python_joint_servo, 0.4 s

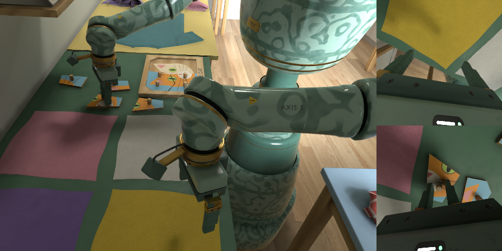R joints 43 -12 6 35 143 83 155, 542 -142 781, 8 1 -100, 14 -99 0, 26. L joints 32 46 -42 87 84 -102 57, 437 351 864, -1 0 -100, 0 -100 0, 110. Torso joints 430. Base. Camera 581 631 1307, -30 -70 -65, -94 35 5
right.servo_j([0.747, -0.203, 0.102, 0.609, 2.499, 1.444, 2.701])
right.gripper.move(0.026)
left.servo_j([0.563, 0.802, -0.741, 1.517, 1.470, -1.781, 0.999])
left.gripper.move(0.110)
torso.move(0.430)
base.move(0.000, 0.000, 0.000)

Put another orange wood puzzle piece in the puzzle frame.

right.servo_j([0.752, -0.204, 0.104, 0.599, 2.498, 1.440, 2.704])
right.gripper.move(0.014)
